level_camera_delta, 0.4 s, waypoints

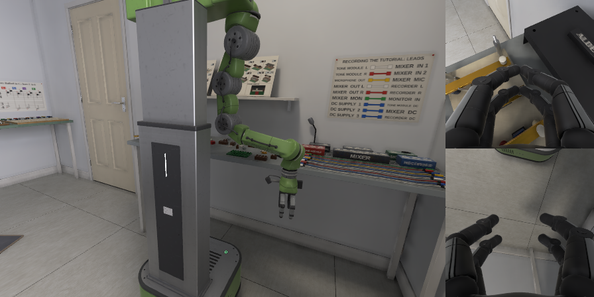R 268 447 764, 0 100 0, 23 0 97, 60, tips 18 -38 147, 18 38 147, -18 38 147, -18 -38 147. L -462 239 1610, -38 72 58, 83 -1 55, 0, tips 18 7 147, 18 -7 148, -18 -8 147, -18 7 147. Base. Camera 1107, 1 24 97, 100 -2 0

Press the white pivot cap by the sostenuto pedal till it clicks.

R500500500500500500500t500500500i500500500m500500500r500500500 L500507500t500494498i500508497m500507498r500494498 B500500500
